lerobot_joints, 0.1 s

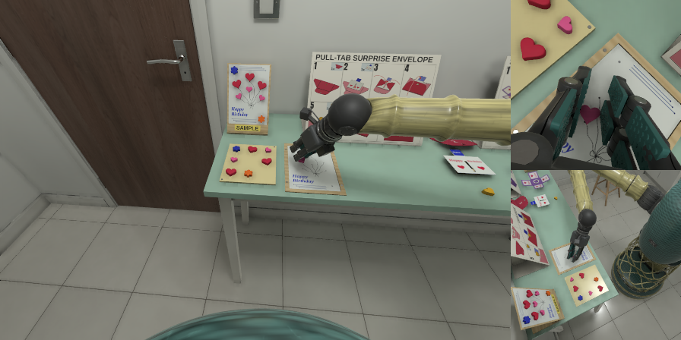R joints 120 60 67 132 75 60 55, 657 -176 57, 53 22 -82, 38 -93 0, 23. Torso joints 422. Camera 133 -5 475, 73 -4 -68, -5 -100 0
{"j1.pos": 119.9, "j2.pos": 60.2, "j3.pos": 66.7, "j4.pos": 132.4, "j5.pos": 74.6, "j6.pos": 60.2, "j7.pos": 55.4, "grip.pos": 20, "t1.pos": 421.8}

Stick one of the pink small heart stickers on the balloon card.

{"j1.pos": 118.6, "j2.pos": 60.2, "j3.pos": 65.6, "j4.pos": 132.7, "j5.pos": 72.2, "j6.pos": 59.1, "j7.pos": 56.2, "grip.pos": 16, "t1.pos": 421.8}
